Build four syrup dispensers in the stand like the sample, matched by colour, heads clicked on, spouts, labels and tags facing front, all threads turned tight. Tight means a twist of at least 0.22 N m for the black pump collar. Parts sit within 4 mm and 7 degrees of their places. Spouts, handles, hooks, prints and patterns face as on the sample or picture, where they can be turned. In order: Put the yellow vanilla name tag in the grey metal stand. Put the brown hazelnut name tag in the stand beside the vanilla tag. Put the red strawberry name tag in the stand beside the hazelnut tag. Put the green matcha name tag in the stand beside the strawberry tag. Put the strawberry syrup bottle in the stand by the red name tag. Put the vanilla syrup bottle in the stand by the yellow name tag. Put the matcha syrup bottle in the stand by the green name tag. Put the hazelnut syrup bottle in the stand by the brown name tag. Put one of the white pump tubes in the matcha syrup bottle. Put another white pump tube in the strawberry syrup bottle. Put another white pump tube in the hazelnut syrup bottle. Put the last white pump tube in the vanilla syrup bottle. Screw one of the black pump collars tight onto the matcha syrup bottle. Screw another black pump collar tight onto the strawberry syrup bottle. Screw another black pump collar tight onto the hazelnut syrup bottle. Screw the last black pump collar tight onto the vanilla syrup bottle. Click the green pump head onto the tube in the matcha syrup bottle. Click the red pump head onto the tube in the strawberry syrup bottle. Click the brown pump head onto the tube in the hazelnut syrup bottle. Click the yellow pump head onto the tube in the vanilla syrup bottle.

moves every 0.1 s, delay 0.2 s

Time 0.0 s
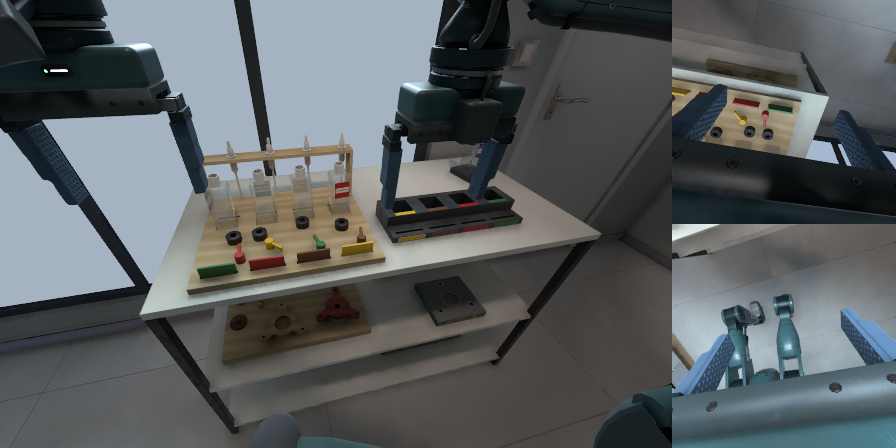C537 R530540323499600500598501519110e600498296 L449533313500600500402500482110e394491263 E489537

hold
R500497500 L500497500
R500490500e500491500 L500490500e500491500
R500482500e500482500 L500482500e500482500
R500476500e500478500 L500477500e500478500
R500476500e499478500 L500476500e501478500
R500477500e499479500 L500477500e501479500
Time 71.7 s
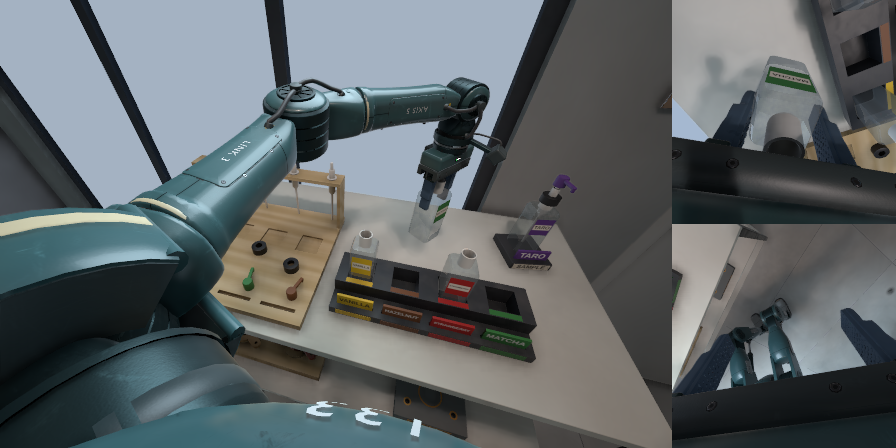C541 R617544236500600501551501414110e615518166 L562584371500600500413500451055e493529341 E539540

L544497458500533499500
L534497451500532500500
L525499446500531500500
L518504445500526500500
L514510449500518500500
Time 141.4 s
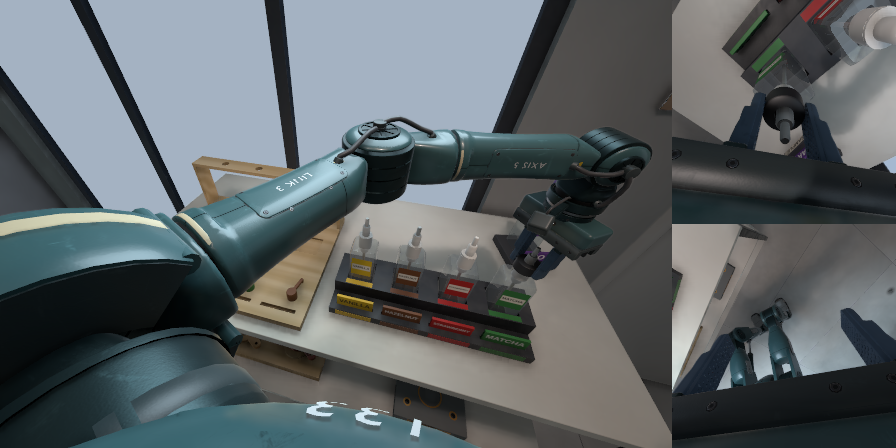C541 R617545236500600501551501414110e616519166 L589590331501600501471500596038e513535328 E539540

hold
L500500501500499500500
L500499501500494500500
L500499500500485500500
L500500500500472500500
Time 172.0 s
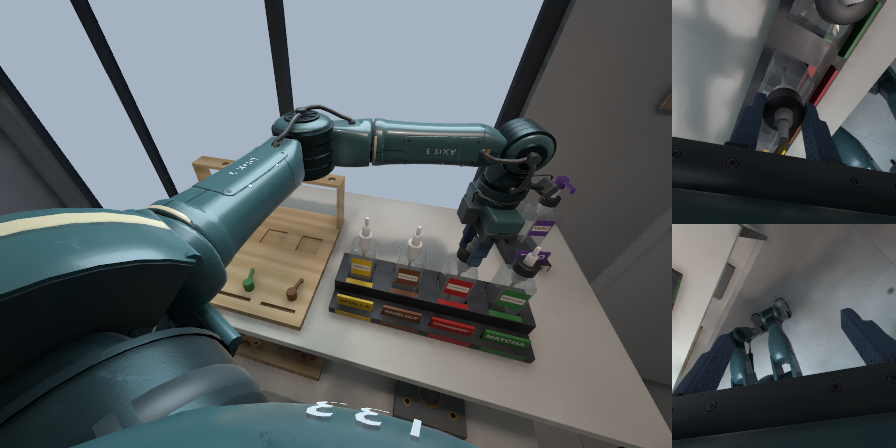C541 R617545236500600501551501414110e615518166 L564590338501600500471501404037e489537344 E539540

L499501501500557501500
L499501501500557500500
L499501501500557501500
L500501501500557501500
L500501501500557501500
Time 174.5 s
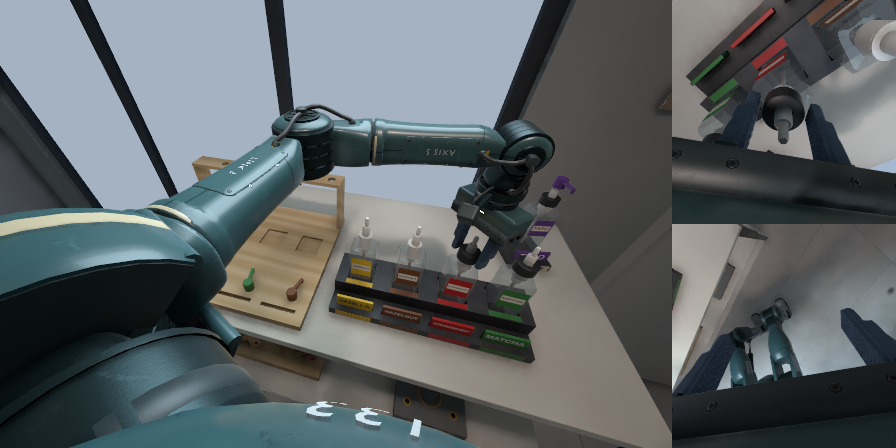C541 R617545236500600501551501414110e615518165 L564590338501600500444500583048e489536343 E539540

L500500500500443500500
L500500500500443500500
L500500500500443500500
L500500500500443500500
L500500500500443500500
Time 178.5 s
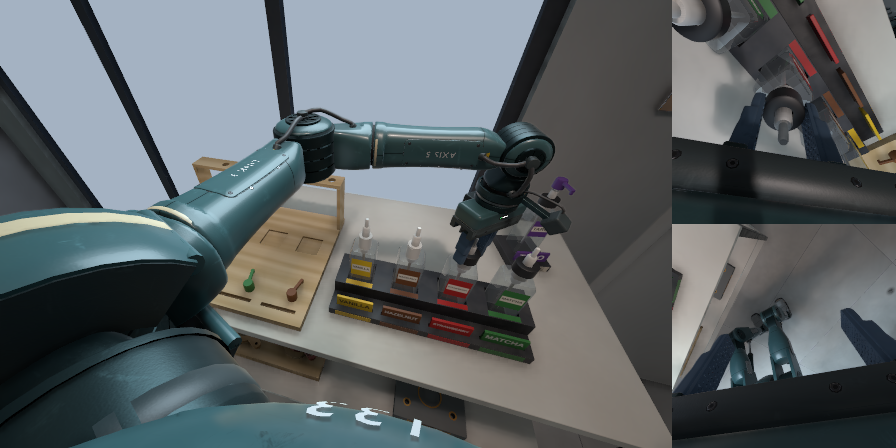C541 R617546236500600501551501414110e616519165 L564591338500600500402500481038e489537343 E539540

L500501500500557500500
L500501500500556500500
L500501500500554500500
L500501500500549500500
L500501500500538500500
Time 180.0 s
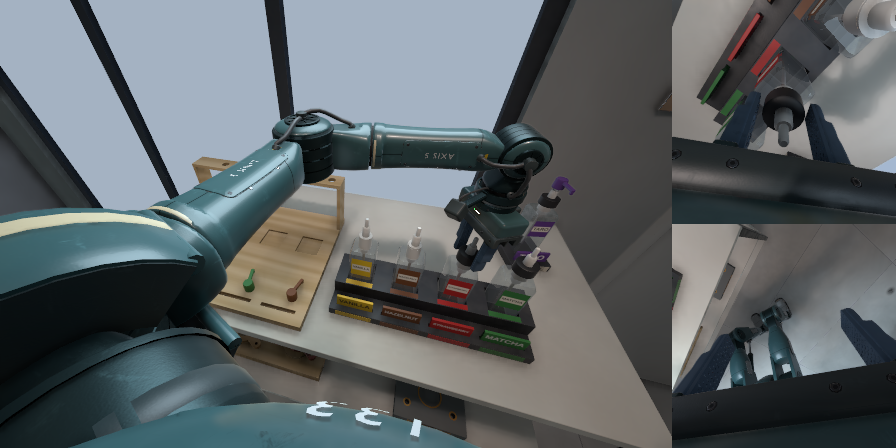C541 R617546236500600501551501414110e615519165 L564591338501600500482500598048e489538344 E539540

L500500500500478500500
L500500500500465500500
L500500500500453500500
L500500500500447500500e501497500
L500500500500444500500
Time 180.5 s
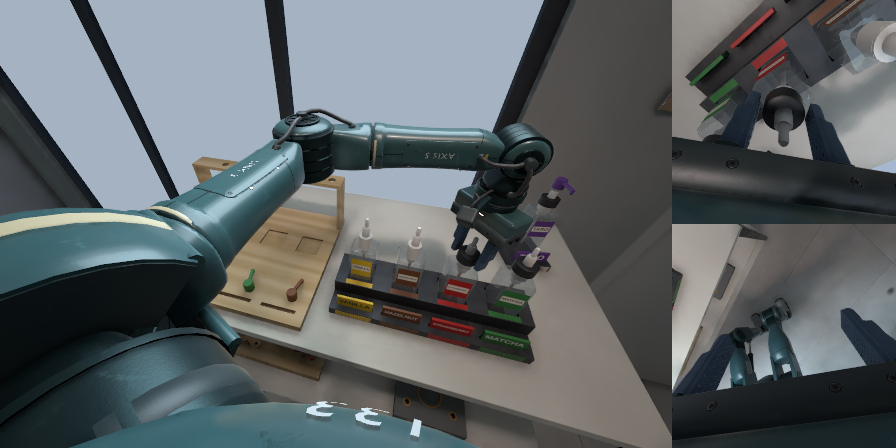C541 R617546236500600501551501414110e615519165 L564591338501600500444500583048e489538343 E539540

L500500500500443500500
L500500500500442500500
L500500501500442500500
L500500500500443500500
L500500500500443500500
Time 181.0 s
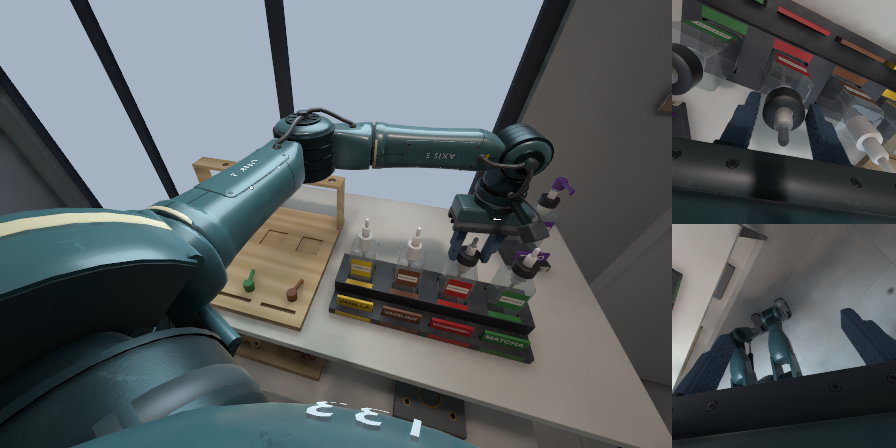C541 R617546236500600501551501414110e615519165 L564591338500600500400500490048e489537343 E539540

L500500500500443500500
L500500500500442500500
L500500500500442500500
L500500500500443500500
L500500500500442500500e500497501
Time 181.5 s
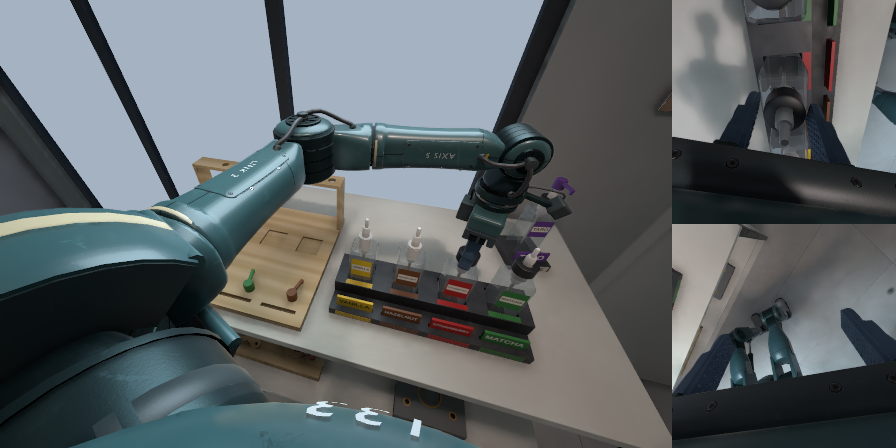C541 R617546236500600501551501414110e615519165 L564591338500600500463500407048e489538343 E539540

L500500500500442500500
L500499500501443500500
L500499500500443500500
L500500500500442500500
L500500500500443501500
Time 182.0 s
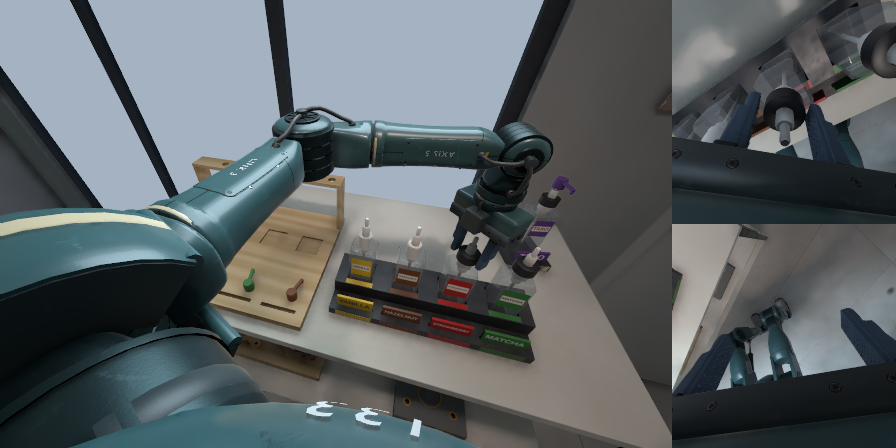C541 R617546236500600501551501414110e615519165 L564591338501600500573499432048e489537344 E539540

L500500500500443501500
L500500500500446500500
L500500500500451500500
L500500500500462500500
L500500500500474500494
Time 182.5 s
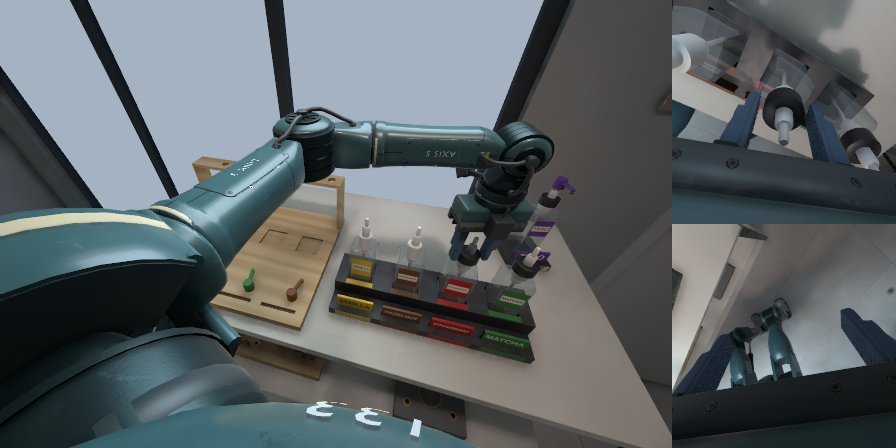C541 R617546236500600501551501414110e615519165 L564591338500600500598500519048e489537343 E539540

L500500500500487500500
hold
L500500500500500500494
hold
L500500500500500500494
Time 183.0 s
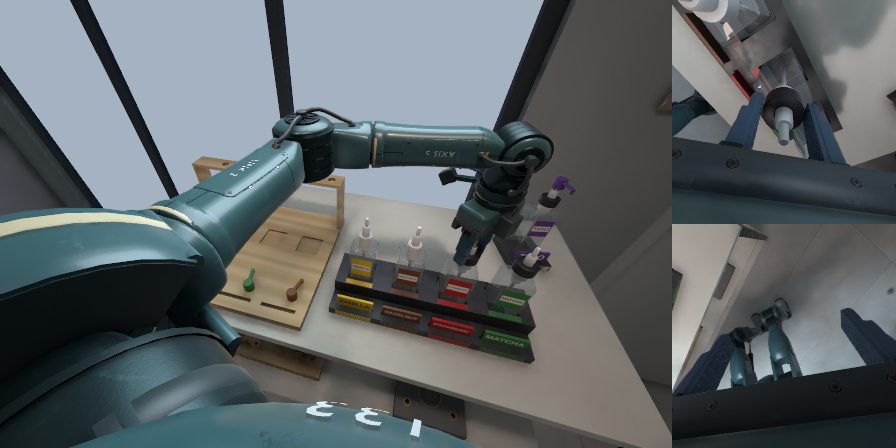C541 R617546236500600501551501414110e615519165 L564591338501600500587500550039e489537344 E539540

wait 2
L500500500500502500500
L500500500500510500500
L500500500500520500500
L500500500500534500500
L500501500500545500500
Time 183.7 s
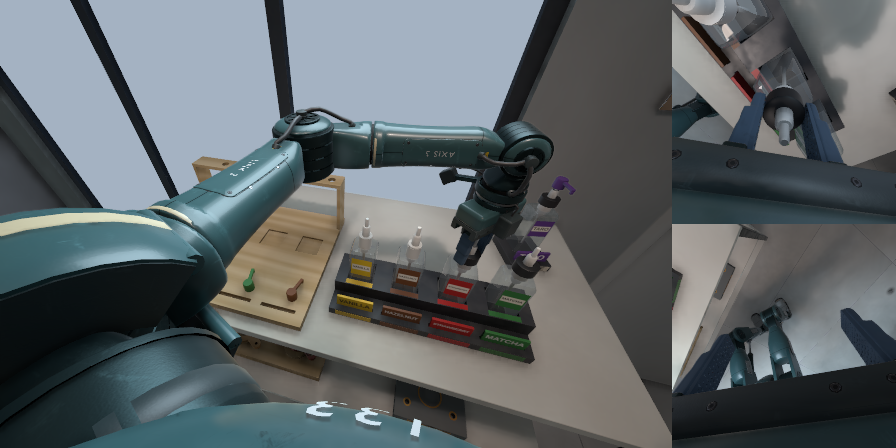C541 R617546236500600501551501414110e615519165 L564591338501600500591500540038e489537343 E539540

L500501500500551500500
L500501500500555500500
L500501500500556500500
L500501500500556500500
L500501500500556500500
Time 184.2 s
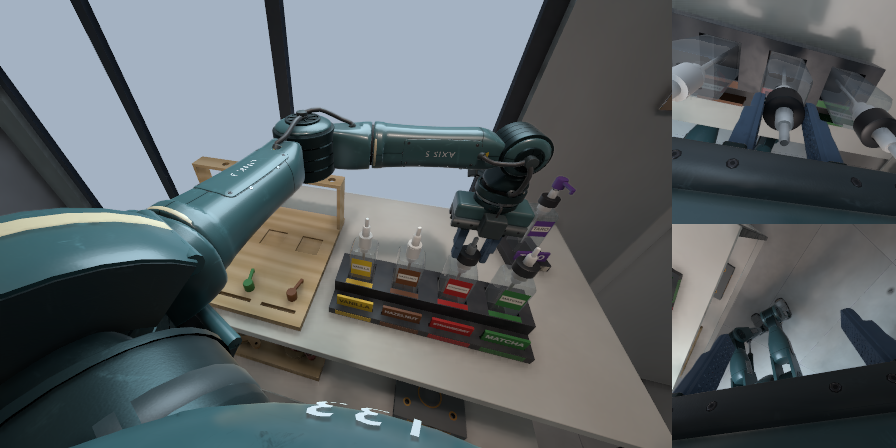C541 R617546236500600501551501414110e615519165 L564591338500600500588500453038e489537343 E539540

L500501500500556500500
L499501500500556500500
L499501500500556500500
L500501500500556500500
L500501501500556500500
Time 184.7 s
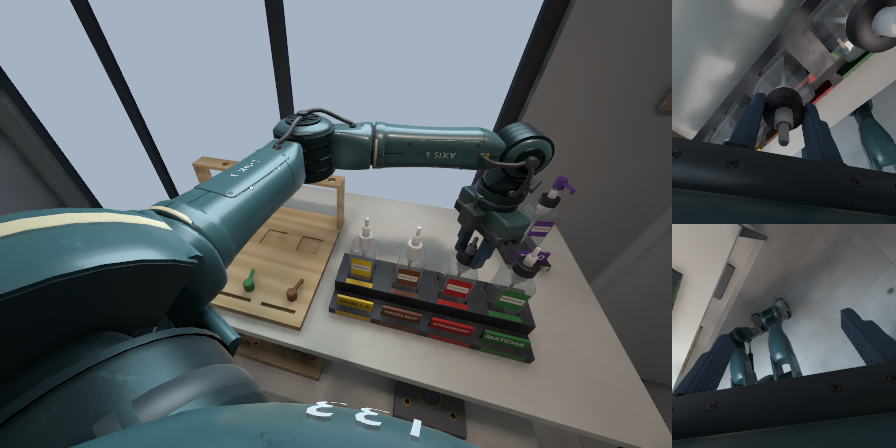C541 R617546236500600501551501414110e615519165 L564591338500600500502500400038e489537344 E539540

L500501501500556500500
L500501501500556500500
L500501500500556500500
L500501500500555500500
L500501501500555500500
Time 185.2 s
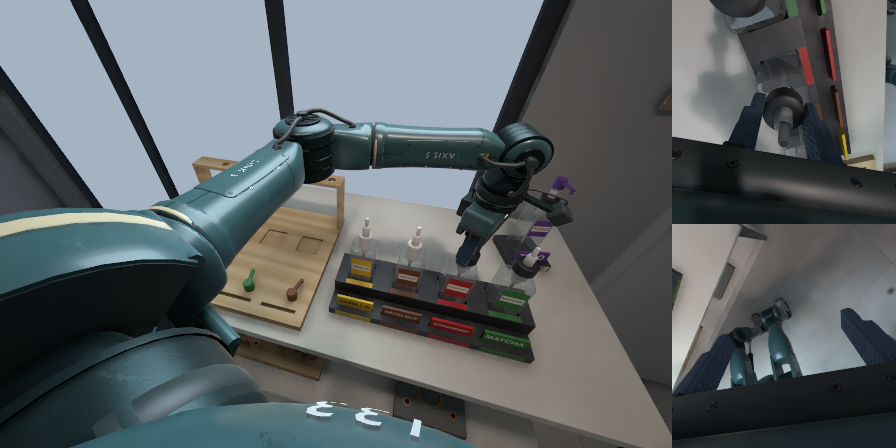C541 R617546236500600501551501414110e616519166 L564591338500600500414500450038e489538344 E539540

L500501501500552500500
L500501501500545500500
L500501500500537500500
L500501500500533500500
L500501500500531500500
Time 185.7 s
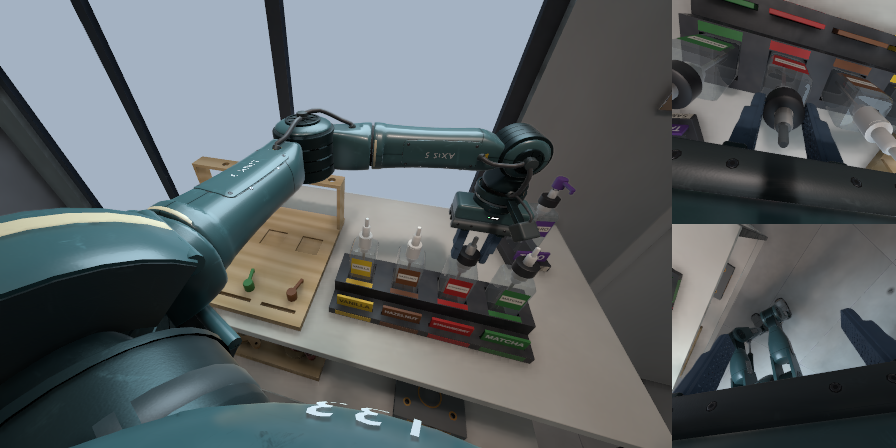C541 R617546236500600501551501414110e616519166 L564591338500600500408500540038e489538344 E539540

L500501500500527500500
L500501500500521500500
L500501500500512500504
hold
L499500500500503500500
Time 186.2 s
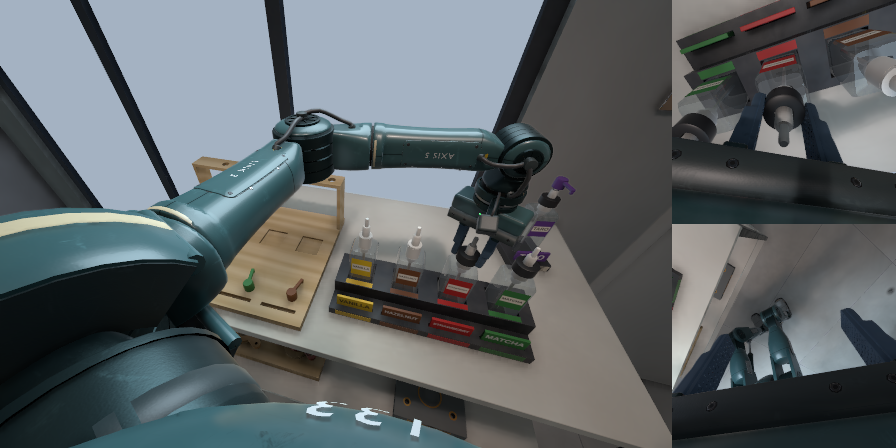C541 R617546236500600501551501414110e615519165 L565591338501600500435500576038e489538344 E539540

hold
hold
hold
L500500500500502500513
hold
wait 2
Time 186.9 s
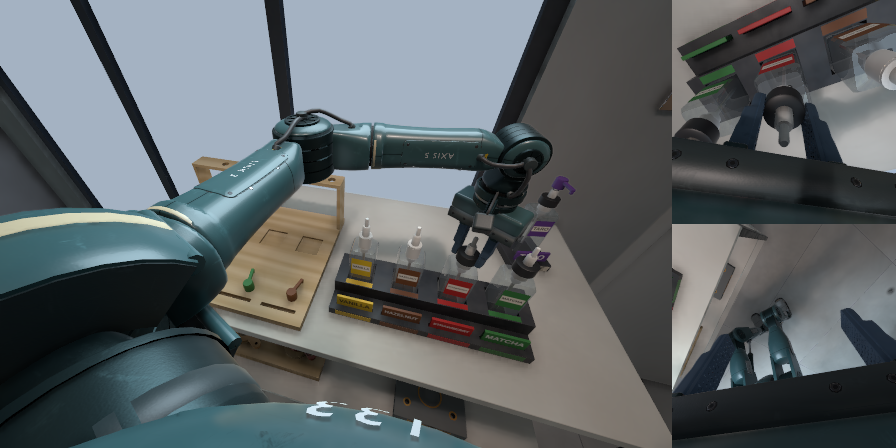C541 R617546236500600501551501414110e615519165 L564591338501600500437501578037e489538344 E539540

hold
hold
L500500500
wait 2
L500487500
L500472500
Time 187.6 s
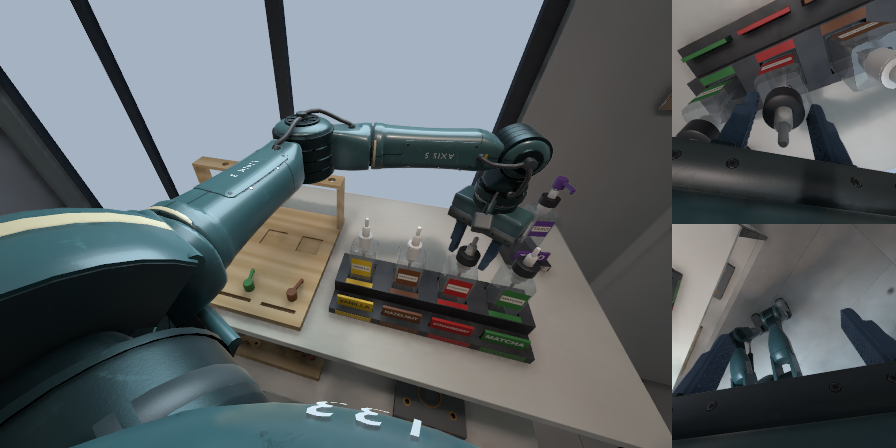C541 R617546236500600501551501414110e615519165 L564591338501600500438500579050e489538344 E539540

L499459500
L497452500500498501500
L488448504500494501500e491472500
L476451507500489500500e479475504
L459467511500483500500e464484509
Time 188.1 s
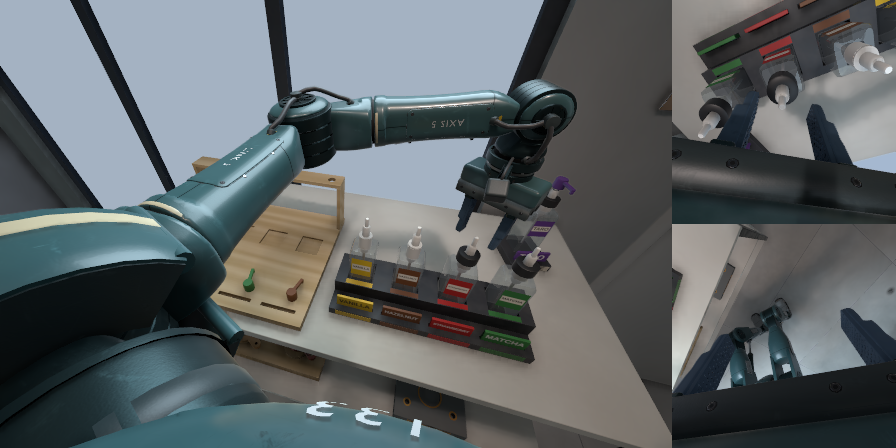C541 R617546236500600501551501414110e615519165 L563572338500600500436500577050e488526343 E539540

L447485514500480500500e449489511
L441501516500479500500e440493509
L440512516500478500506
L440519516499477501500
L441522517499477501500
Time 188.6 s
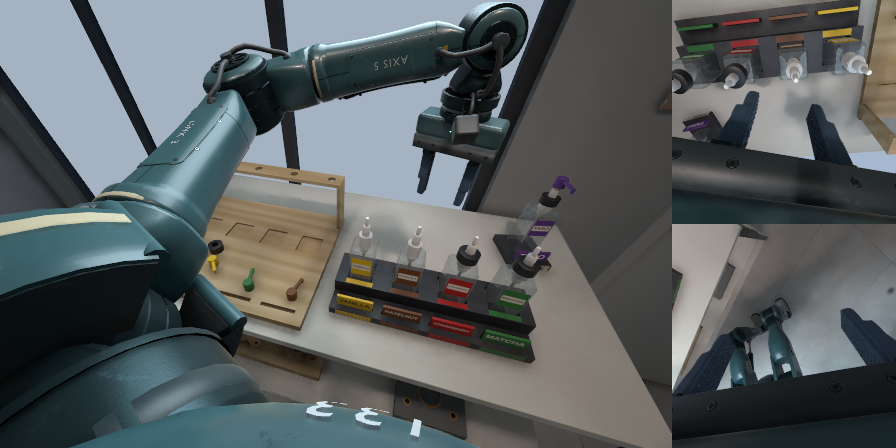C541 R617545236500600501551501414110e616518166 L538561345501600501414500551051e460521348 E539540

L441522517500478501500
L441522516500478500500
L442522515500478500500
L442521515500478501500
L442521516500478501500
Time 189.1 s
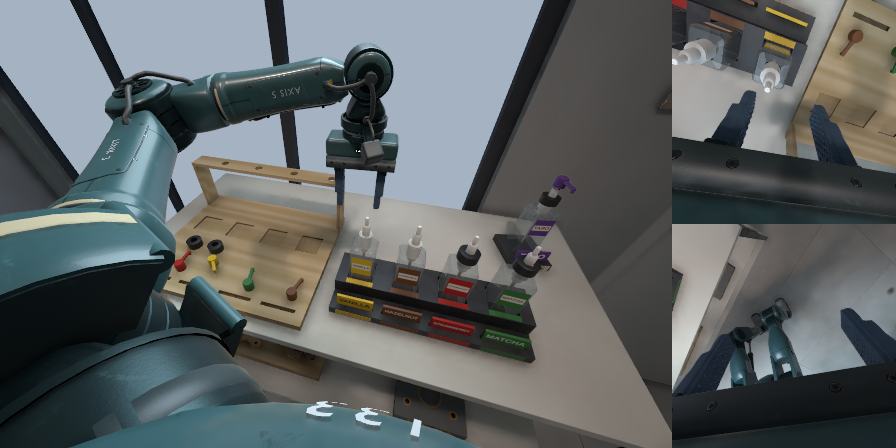C541 R617545236500600501551501414110e615518166 L505572354501600500401501510056e428530342 E539540

L441521516500478500500
L441521516500478500500
L442521516500478501500
L442522516500478501500
L442522516500478500500
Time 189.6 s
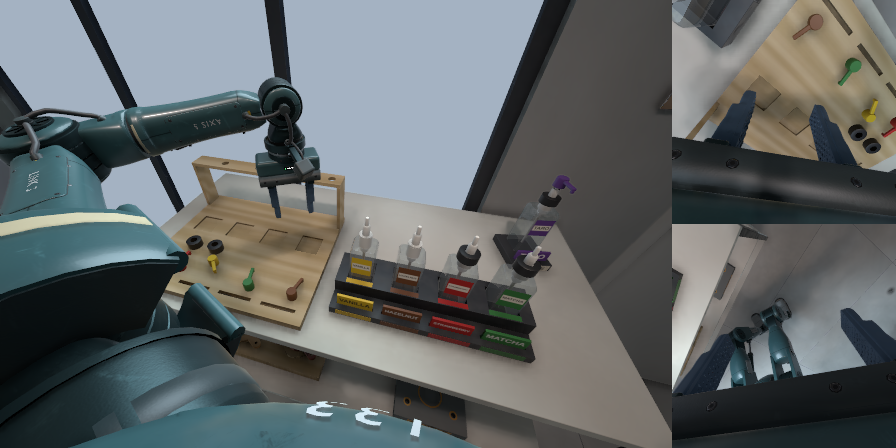C541 R617545236500600501551501414110e616518166 L473584363501600500405501468056e404536326 E539540

L442522516500478500500
Re500499500 L442522516500478501500e483504476
L443525515500478501500e487505479
L446528515501478500500
L451534513501481500500
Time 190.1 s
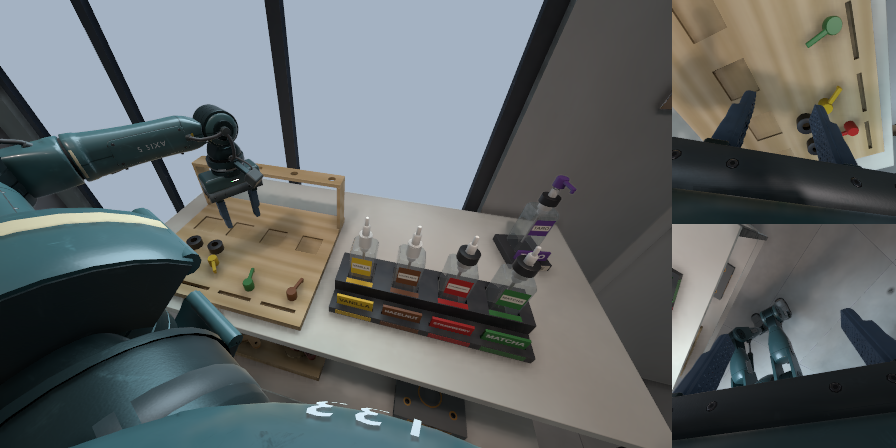C541 R617545236500600501551501414110e615518166 L440597372500600500427500432056e393538312 E539540

L458538511500486500500
L474535507500492500500
L489527504
L497514501
hold
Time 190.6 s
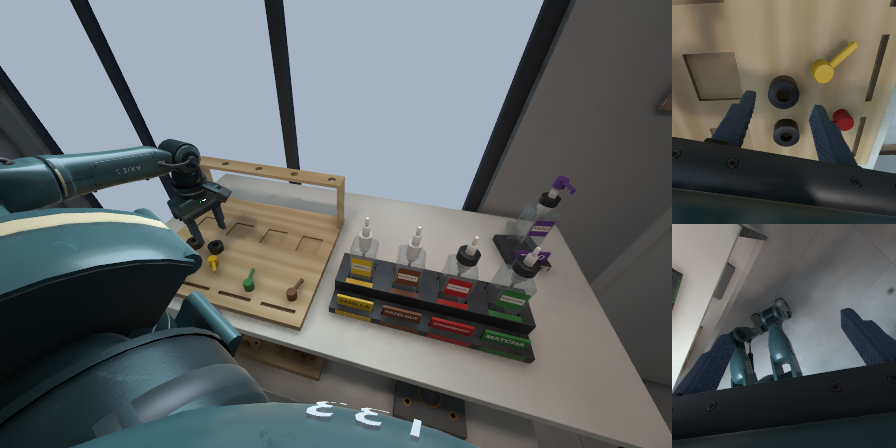C541 R617545236500600501551501414110e616518165 L419615377500600500448500415056e392538311 E539540

L501500500
hold
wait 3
L501500500
hold
hold
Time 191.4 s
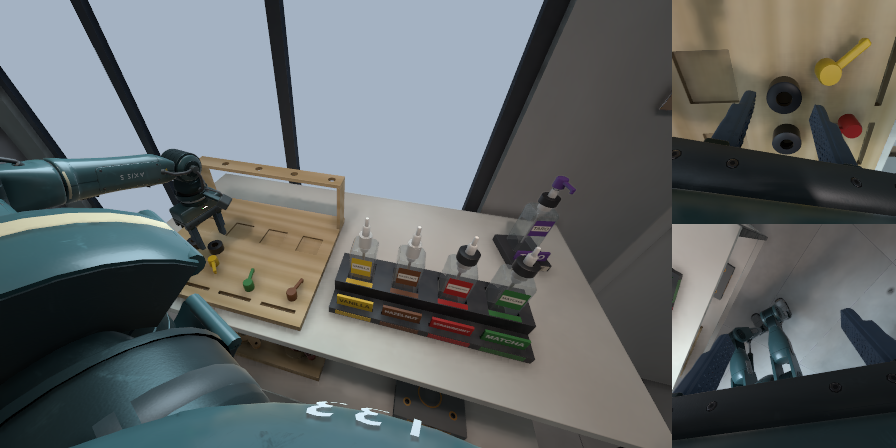C541 R617545236500600501551501414110e615518166 L419618378500600500447500415056e393538311 E539540

hold
L500509500
L500517500
L500518500
L500515500
L500509500
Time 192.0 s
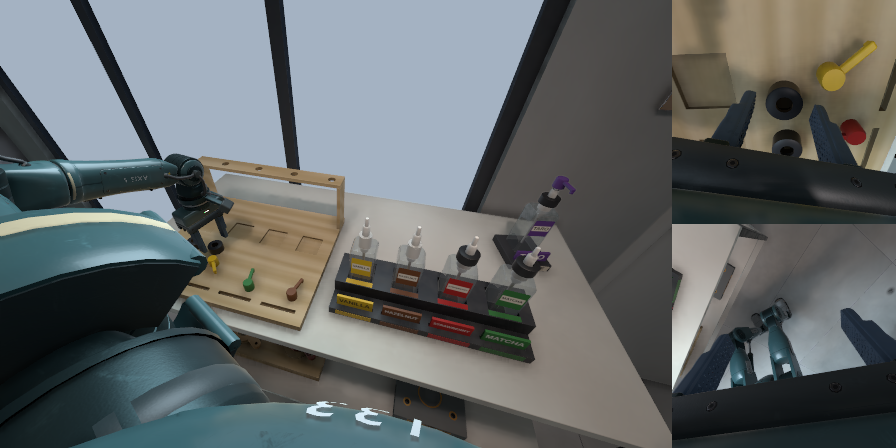C541 R617545236500600501551501414110e615518165 L419622378500600500447500415056e394538313 E539540

hold
hold
L500499500500499500460
L500499500500499500460
L500500500500500500460
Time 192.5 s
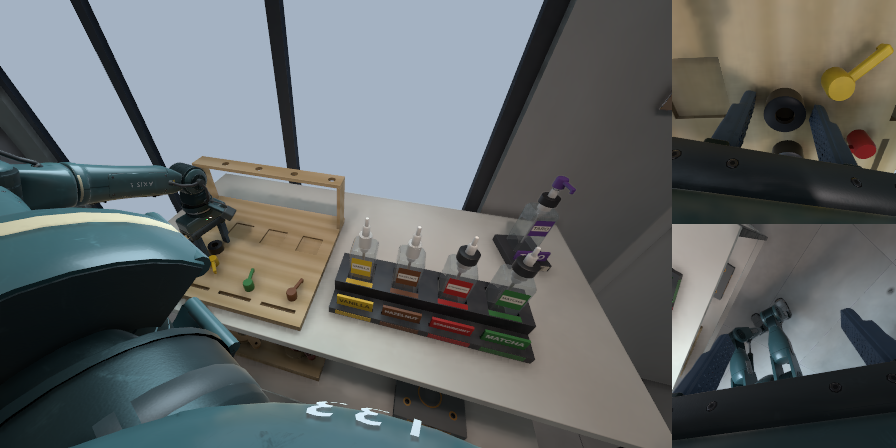C541 R617545236500600501551501414110e615518165 L419626378500600500448500415055e394538314 E539540

L500500500500500501460
hold
hold
hold
hold
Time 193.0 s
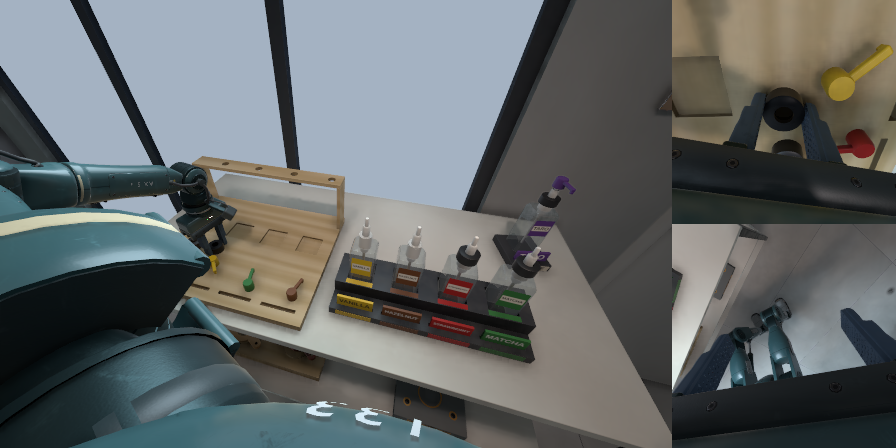C541 R617545236500600501551501414110e615518165 L419625378499600500448500414038e394538314 E539540

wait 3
L499501499
hold
hold
L500501500
L500498500
L501487500500499500500e497503493
L505472499500495499500
L516460495500484500500
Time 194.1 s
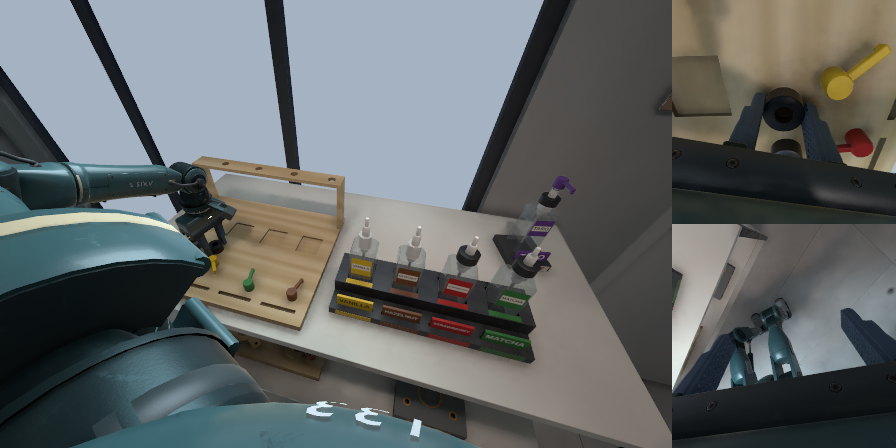C541 R617545236500600501551501414110e615518165 L419621377500600501450500414038e394538313 E539540

L529453492500471500500
L541456490500462500500
L548463488499458500500
L553469486499456500500
L555474485500455500500
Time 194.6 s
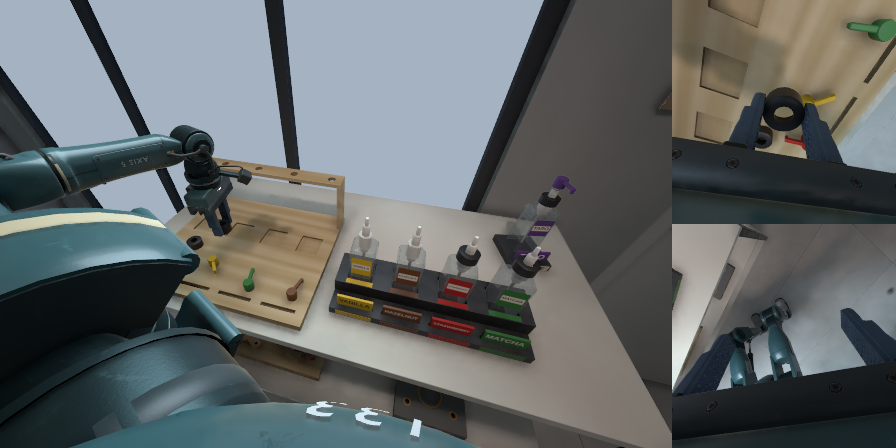C541 R617545236500600501551501414110e616518166 L436600373500600501502501400038e393538312 E539540

L557478485500455500500
L557479485500455499500
L557479485500454499500
L557479485500455500500
Re500500500 L558479485500455500500e535490532
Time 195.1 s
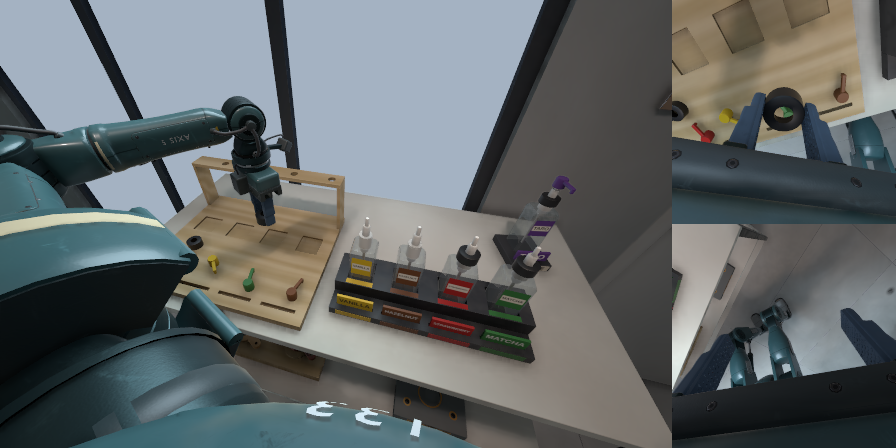C541 R617545236500600501551501414110e615518166 L467587364500600500576500435038e403536325 E539540

L558479484500454499500e540485530
L557479485500454499500e543487528
L557480485500455499500e546486525
L557480485500455500500
L557480485500455500500
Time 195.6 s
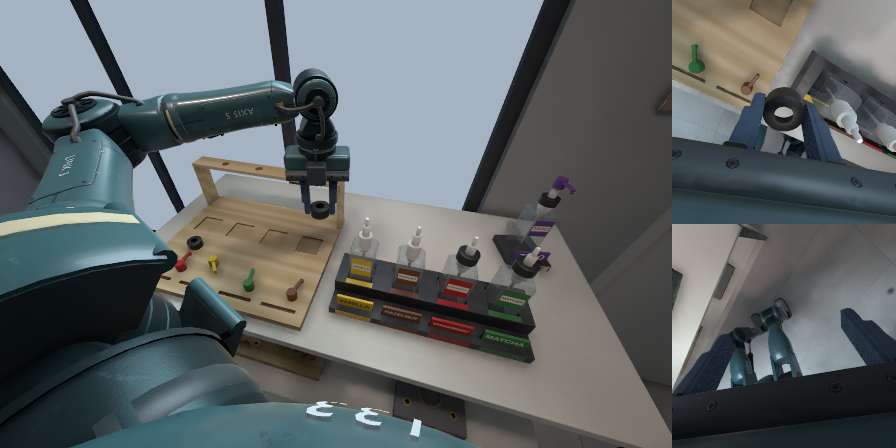C541 R617545236500600501551501414110e616518165 L502575355500600500597500523038e426530341 E539540

L558482484500455499500
L558485484500456499500
L556494485500461499500
L551504486500468499500
L534514491500481500500
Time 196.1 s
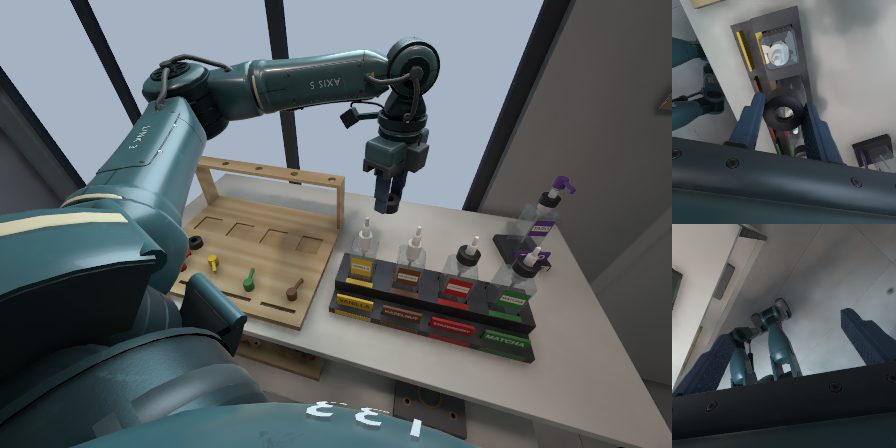C541 R617545236500600501551501414110e615518166 L531567347500600500558500582038e456522348 E539540

L516520496500492500500
L505514499
L501505500
hold
hold
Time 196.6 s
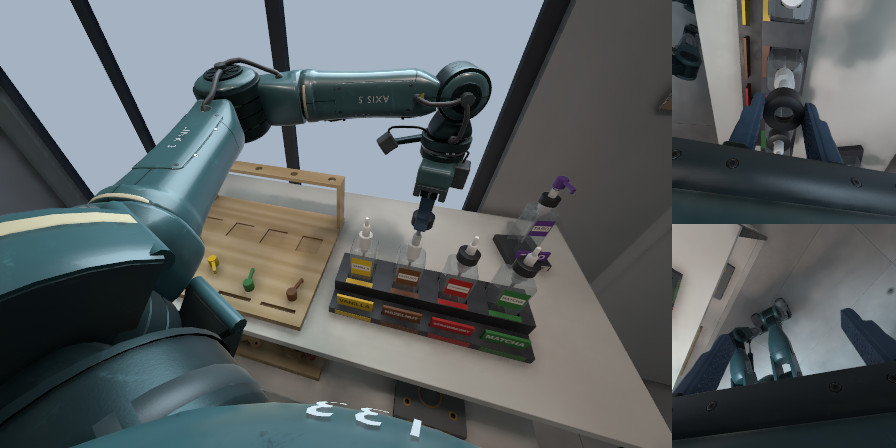C541 R617545236500600501551501414110e615518166 L541574344500600500542500591038e465524348 E539540

L499513501
L499526501
L499528501e499508501
L500523500
L500519500
L500516500500501500500
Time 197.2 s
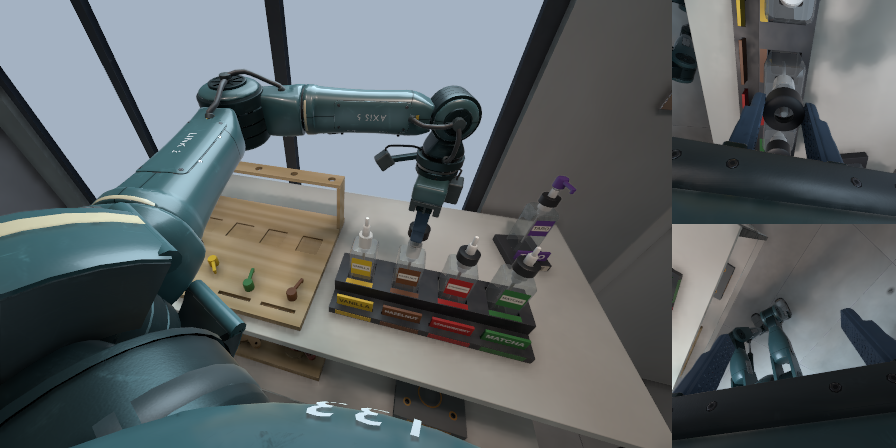C541 R617545236500600501551501414110e615518166 L540583345500600500542500591038e465527348 E539540

L500509500500509500500
L500503500500520500500
L500502500500534500500
L499503500500545500500
L499502500500551500500
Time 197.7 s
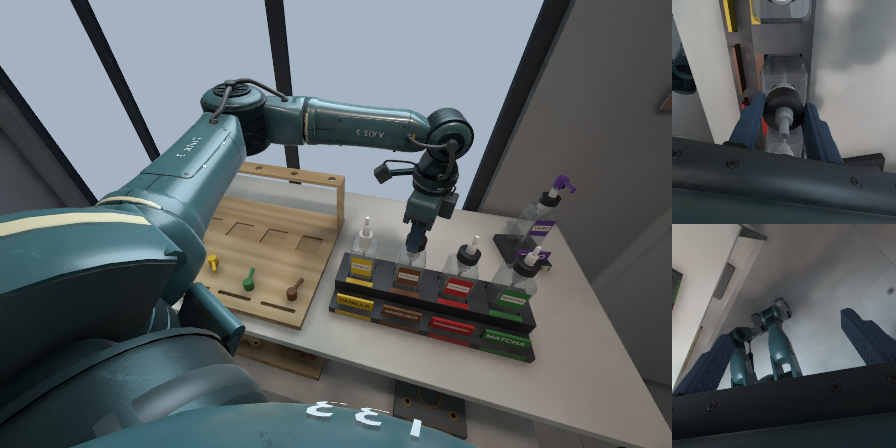C541 R617545236500600501551501414110e616518166 L540588345500600500567500575038e465529349 E539540

L500502500500554500500
L500502500500556500500
L500502500500557500500e501499500
L499502500500556500500
L499502500500556500500
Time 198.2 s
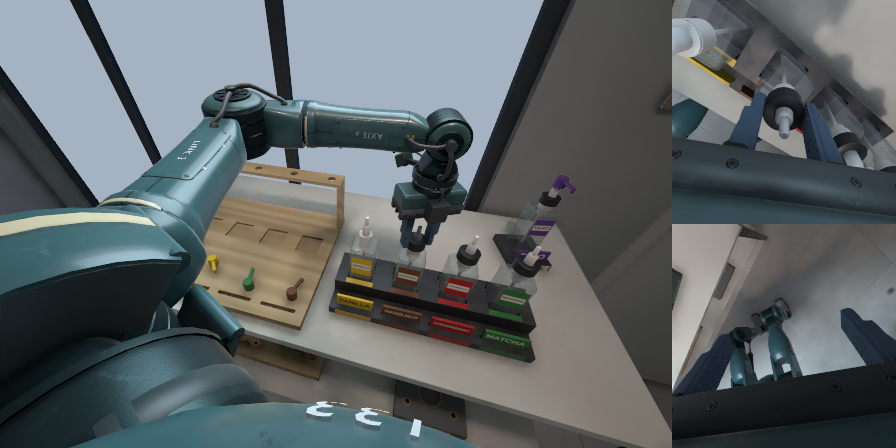C541 R617545236500600501551501414110e616518166 L540588345501600500600499494038e465530349 E539540

L499502500500556500500
L500502500500556501500
L500502500500556501500
L499502501500556500500
L499502501500556500500e499499500
